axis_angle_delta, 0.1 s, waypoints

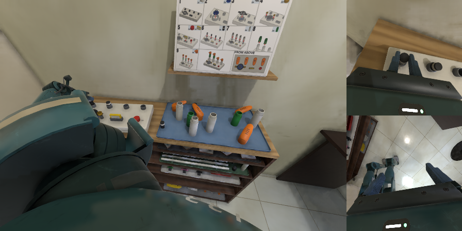R 282 -361 257, 0 0 -100, 0 -100 0, 110. L 101 882 111, 50 51 -70, 72 -70 0, 23. Base. Head 49 41. Camera 84 64 529, 49 57 -66, 76 -65 0

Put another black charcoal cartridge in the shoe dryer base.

right position: 0.0 0.0 -0.1
left position: 0.0 0.0 -1.7; rotation: -0.74 0.66 -0.13 0.5; gripper: 1.4
base: 0.0 0.0 0.0
head: -0.1 0.0
